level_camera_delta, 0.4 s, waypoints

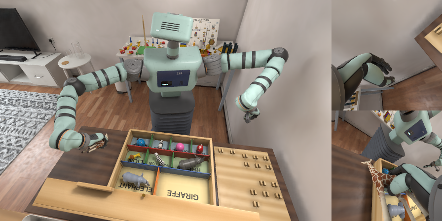R -314 640 391, -1 100 0, 69 1 72, 0, tips 12 36 102, 19 44 104, 4 43 102. L 453 658 578, -5 97 25, -98 0 -19, 15, tips 13 -25 104, 20 -53 105, 5 -53 105. Base. Camera 818, -1 71 70, 100 1 0

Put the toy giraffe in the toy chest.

R616500459500551499501t501506498i499494498m500498499 L500500500500500500501t500500500i500499500m500500500 B500500500
